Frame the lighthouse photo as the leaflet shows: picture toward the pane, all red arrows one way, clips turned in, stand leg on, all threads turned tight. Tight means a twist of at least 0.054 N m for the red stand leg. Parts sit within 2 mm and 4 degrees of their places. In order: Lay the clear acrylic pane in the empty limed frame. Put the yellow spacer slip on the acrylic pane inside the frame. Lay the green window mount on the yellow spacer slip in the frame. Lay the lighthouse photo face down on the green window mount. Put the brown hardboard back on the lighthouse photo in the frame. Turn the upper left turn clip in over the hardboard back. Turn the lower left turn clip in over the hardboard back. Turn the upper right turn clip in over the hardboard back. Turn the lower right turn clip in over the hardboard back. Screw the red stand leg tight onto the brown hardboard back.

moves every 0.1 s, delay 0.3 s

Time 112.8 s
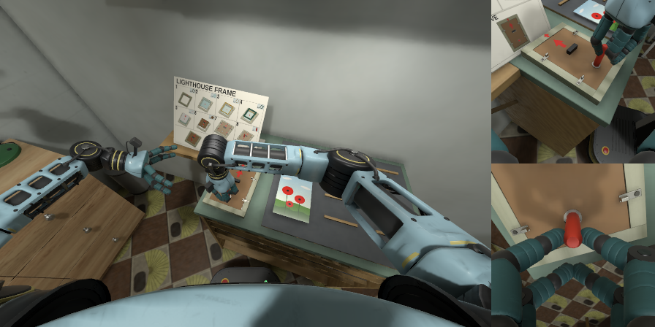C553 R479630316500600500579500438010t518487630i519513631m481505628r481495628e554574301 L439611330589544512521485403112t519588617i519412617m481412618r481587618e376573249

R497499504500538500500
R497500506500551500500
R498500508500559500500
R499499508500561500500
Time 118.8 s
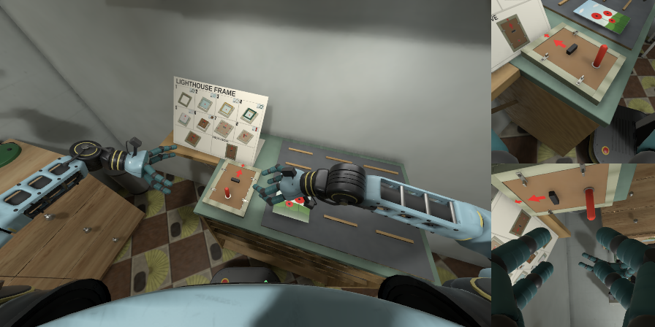C553 R512607313433564537448495414040t519472631i519528631m481528631r481472631e618573258 L438611330589544512521485403112t519588617i519412617m481412618r481587618e376573249

done
